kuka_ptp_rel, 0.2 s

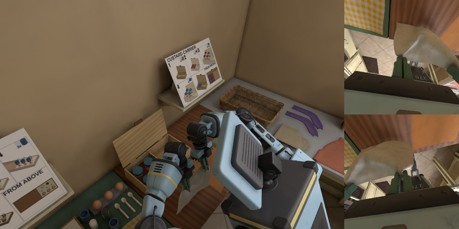R joints 141 10 -81 87 -51 105 -94, 394 6 262, -34 0 -94, 0 -100 0, 9. L joints 146 37 -88 104 133 -107 75, 391 156 263, -34 -1 -94, 1 -100 1, 2. Torso joints 336. Base. Camera 87 597 1141, 51 -57 -65, -74 -67 0

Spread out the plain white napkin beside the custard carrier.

R: PTP_REL {A1 -0.49, A2 0.04, A3 -0.26, A4 -0.29, A5 -0.59, A6 -0.04, A7 -0.56}
R: GRIP(5.2)
L: PTP_REL {A1 -0.56, A2 -0.20, A3 -0.20, A4 -0.37, A5 -0.69, A6 0.17, A7 -0.44}
L: GRIP(0.0)
